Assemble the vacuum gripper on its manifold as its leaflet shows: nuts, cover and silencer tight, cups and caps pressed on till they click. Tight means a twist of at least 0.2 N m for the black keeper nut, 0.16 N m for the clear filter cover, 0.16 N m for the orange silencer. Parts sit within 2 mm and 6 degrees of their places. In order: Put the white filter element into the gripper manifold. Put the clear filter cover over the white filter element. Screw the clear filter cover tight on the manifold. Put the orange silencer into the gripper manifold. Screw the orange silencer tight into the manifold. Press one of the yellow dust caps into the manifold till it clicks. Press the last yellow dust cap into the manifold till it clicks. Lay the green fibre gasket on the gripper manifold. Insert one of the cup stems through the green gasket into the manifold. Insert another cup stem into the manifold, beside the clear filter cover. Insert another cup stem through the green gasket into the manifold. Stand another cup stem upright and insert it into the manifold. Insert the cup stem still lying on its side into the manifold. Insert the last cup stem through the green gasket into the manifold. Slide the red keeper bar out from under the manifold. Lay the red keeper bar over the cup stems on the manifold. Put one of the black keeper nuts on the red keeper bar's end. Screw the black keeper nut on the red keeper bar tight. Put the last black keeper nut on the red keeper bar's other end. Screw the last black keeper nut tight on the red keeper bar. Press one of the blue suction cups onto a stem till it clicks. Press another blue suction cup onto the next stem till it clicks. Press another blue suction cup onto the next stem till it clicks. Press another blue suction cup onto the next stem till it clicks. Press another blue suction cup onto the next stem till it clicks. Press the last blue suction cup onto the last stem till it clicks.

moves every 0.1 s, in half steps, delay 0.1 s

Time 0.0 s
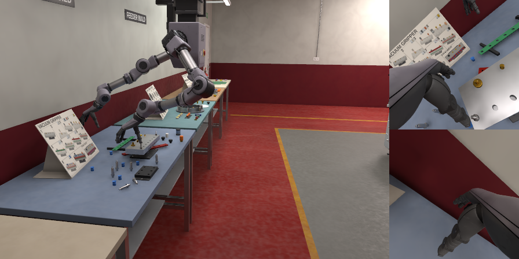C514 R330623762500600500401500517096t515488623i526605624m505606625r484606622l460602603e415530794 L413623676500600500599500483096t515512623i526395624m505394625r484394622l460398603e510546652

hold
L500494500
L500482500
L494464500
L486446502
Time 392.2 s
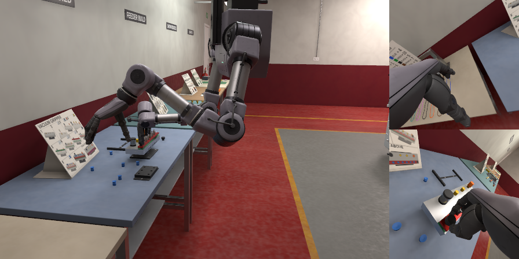C514 R428624676499600500481500598006t509532623i522562625m505543567r489540559l473538554e516575648 L432570498500600500600500510096t515512623i526395624m505394625r484394622l460398603e527563503

R501498499499544499500t514535483m500500497l500501498
R501498499499544499500m500501498r500501499
R503498497499544499500
R502498496500536500500t517535483m500501499r500501499l500501499
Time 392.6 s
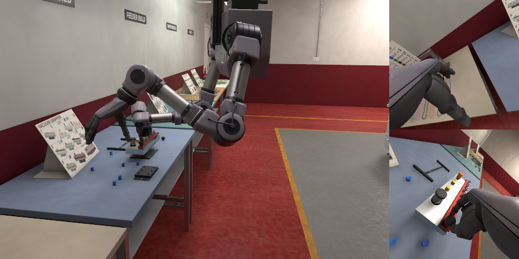C514 R429624676500600500512500599004t508533623i522560625m505544564r488542557l473539552e508573647 L433570499500600500600500510096t515512623i526395624m505394625r484394622l460398603e527563503

R494496497500520500500
Rt510532484i497466480l500501499
hold
hold
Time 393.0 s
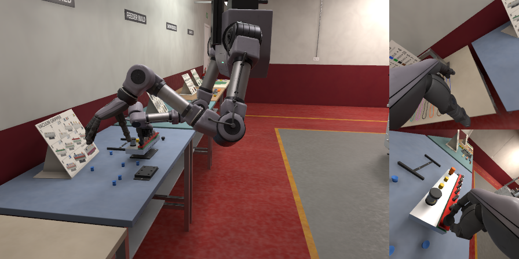C514 R429624676500600501524499597001t507536622i522559625m505545563r488542556l472540551e504572647 L433570499500600500600500510096t515512623i526395624m505394625r484394622l460398603e527563503

Rt512527488i498470483m500500501r500500501l500500501
Rt509512496i499485493m500499505r500499504l500499504
R493494496t505495502i500502500m500501507r500499505l501497506
Rt505489503i501509501m500499509r500497507l500499505
R493494498t506488503i501509501m500499507r500498507l500499505
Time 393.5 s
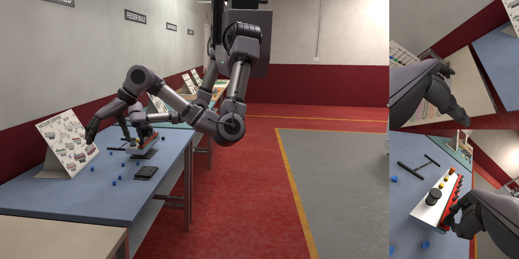C514 R429624676500600501525499597002t507536622i522561625m505544567r488541559l473539554e504572647 L433570499500600500600500510096t515512623i526395624m505394625r484394622l460398603e527563503

Rt508489502i501508500r500499505
Rt506495501i500502500m500500502
Rt503500500
R500502500500496500500t500502500i500498500
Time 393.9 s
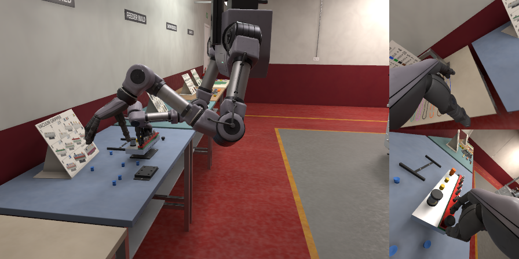C514 R428623676500600500524500597019t515523625i523570626m505543574r489540566l473538559e504572647 L433570498500600500600500510096t515512623i526395624m505394625r484394622l460398603e527563503

R500502500500476500500
R500502500500450500500
R501502501499422499500
R500502503500404500500
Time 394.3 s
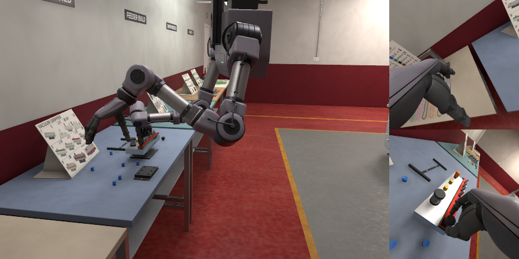C514 R428624676500600500507500600017t515524625i522568626m505543574r489540566l473538559e508573647 L433570499500600500600500510096t515512623i526395624m505394625r484394622l460398603e527563503

R498502504500394500500
R498500504500392503500t500502500i500498500
R497498503500410503500t500506500i500495500
R499498501500432503500t500509500i499492500
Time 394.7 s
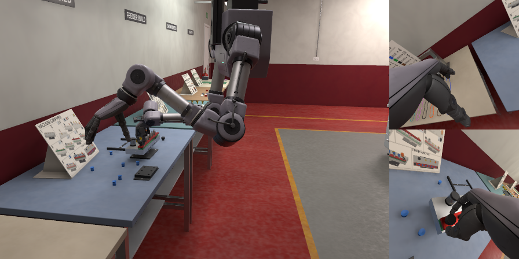C514 R428624676501600500440500580016t515525625i522568626m505543574r489540566l473538559e524577652 L433570498500600500600500510096t515512623i526395624m505394625r484394622l460398603e527563503

R497498500499460501500t500505500i499492500
R500500500t500507498i499493498m500500499
Rt502522492i498479491m500500497r500501498l500500498
Rt504535484i497468482r500500497
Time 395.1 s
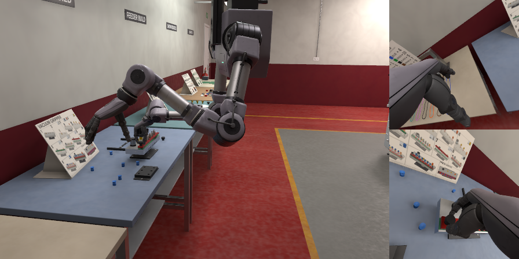C514 R428624677500600500418500557011t515528625i522564627m505543574r489540566l473538559e529577658 L433570499500600500600500510096t515512623i526395624m505394625r484394622l460398603e527563503

Rt505537482i497464480m500500497l500500497
Rt506537482i497463479m500500497r500500497
Ri497463480m500500497r500500497l500500498
Rm500500497l500500498
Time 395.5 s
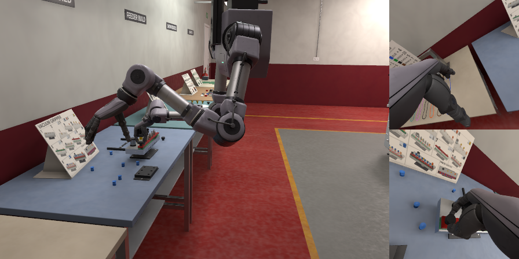C514 R428624677500600500418500557007t513531624i522564625m505544571r489540563l473538556e530577658 L433570499500600500600500510096t515512623i526395624m505394625r484394622l460398603e527563503

R499498499500500500500m500500497r500500497l500500498
R499498499500506500500
R499498499500516500500m500500497r500501497l500501498
R500498500500524500500
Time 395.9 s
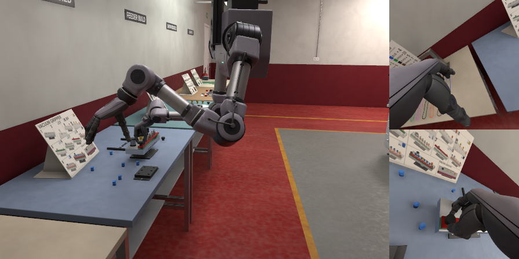C514 R428624677500600500418500558007t513531624i522564625m505544567r489540560l473538554e529577658 L433570499500600500600500510096t515512623i526395624m505394625r484394622l460398603e527563503

R500498500500530500500t508536483m500500497r500501498l500501498
R500498500500534500500
R501498501501536499500
R501498501501536499500t511529488i497469485m500501499r500501499l500501499
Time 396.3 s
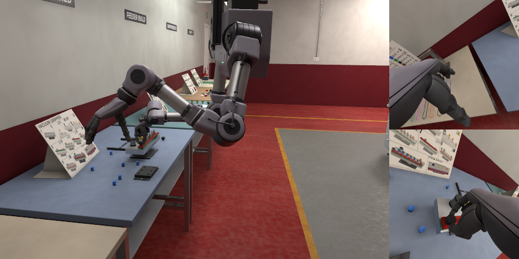C514 R428624676499600500433500574006t510532623i522563625m505544564r488541557l473539552e526577654 L433570498500600500600500510096t515512623i526395624m505394625r484394622l460398603e527563503

R501498501501536499500t512522492i498476490m500501499
R503498500500530500500t514526490i498473488m500501499r500501499
R503498500500522500500t514530488i497470485l500501499
R501498501500512500500t515533485i498467482r500501500
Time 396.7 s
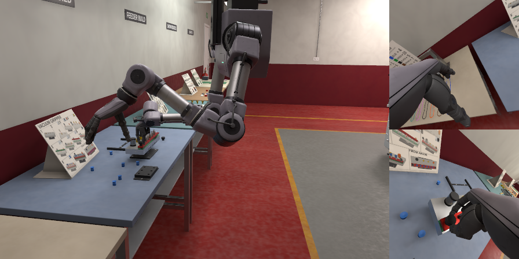C514 R428624676500600500452500588007t508532623i522562625m505545563r488542556l472540551e522576651 L433570498500600500600500510096t515512623i526395624m505394625r484394622l460398603e526563503

Rt515536482i497464479
Rt516536482
R496498496
hold
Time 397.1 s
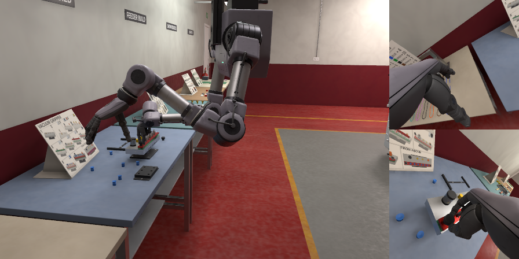C514 R429624677500600501457499590005t511533623i522561625m505545562r488543556l472541550e521576650 L433570499500600500600500510096t515512623i526395624m505394625r484394622l460398603e527563503

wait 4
R499500499500500500500
hold
hold
hold
Rt512531487i498468483
R493498496t506515495i499485494
R492498494t500499500i500501500
R492498494497500500500
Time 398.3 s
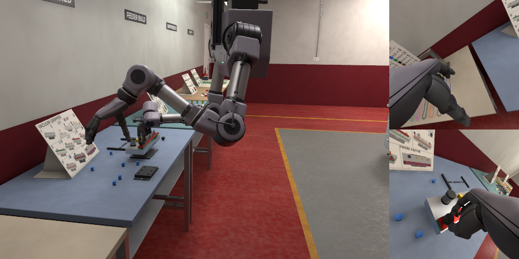C514 R429624677500600501457499590005t512533623i522561625m505545562r488543556l472541550e521576650 L433570499500600500600500510096t515512623i526395624m505394625r484394622l460398603e527563503

Rt501500500
R494498497499500501500t502500500i500499500
Rt502499500i500501500
Rt503495500i501505500m500499502r500499502l500499501
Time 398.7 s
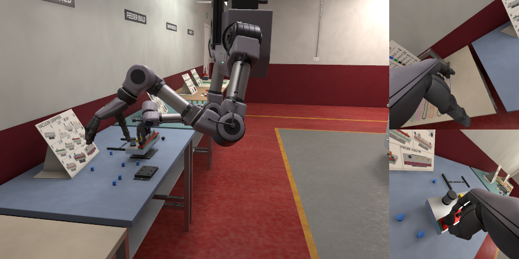C514 R429624677500600500458500591010t510530624i522564625m505545562r488543556l472541550e521576650 L433570499500600500600500510096t515512623i526395624m505394625r484394622l460398603e527563503

Rt504492500i501507500m500499506r500499505l501498505
Rt505492500i501507500m500498507r500499505l501498506
Rt502497500i500503500m500499507r500499505l500498507
Ri500499500m500500506r500499505
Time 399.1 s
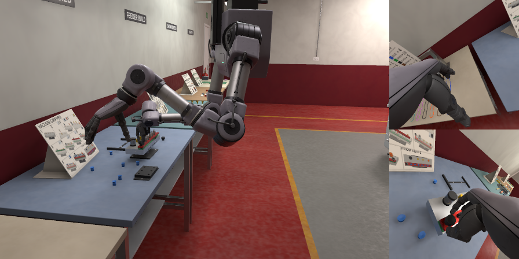C514 R428624676500600500457500591019t515523624i523571625m505543567r488542560l473538554e521576650 L433570498500600500600500510096t515512623i526395624m505394625r484394622l460398603e527563503

Rr500499504
Rm500501503r500499503l500500501
Rl500500501
R500500500500486500500
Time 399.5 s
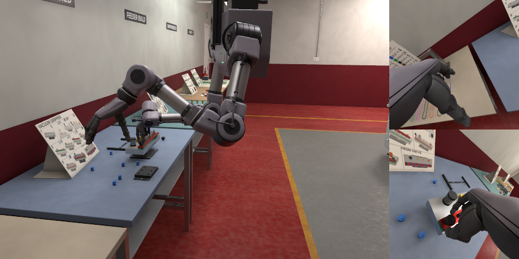C514 R428624676500600500457500590019t515522624i523570625m505543573r489541565l473538559e521576650 L433570499500600500600500510096t515512623i526395624m505394625r484394622l460398603e527563503

R499500501500468500500
R499500501500444500500
R499500501500426500500
R499500501500416500500
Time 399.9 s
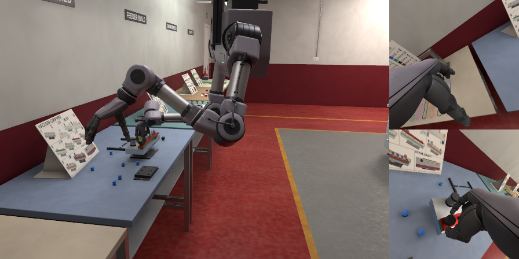C514 R428624677500600500445500583019t515523624i523570625m505544574r489540566l473538559e524577653 L433570499500600500600500510096t515512623i526395624m505394625r484394622l460398603e527563503

R499500501500414500500t500499500
R499498501499424501500t500500501
R499498501499438501500t500506500i499493499m500500499r500500499l500500499
R500500500499462501500t500501500i500499500m500499500r500500501l500500501
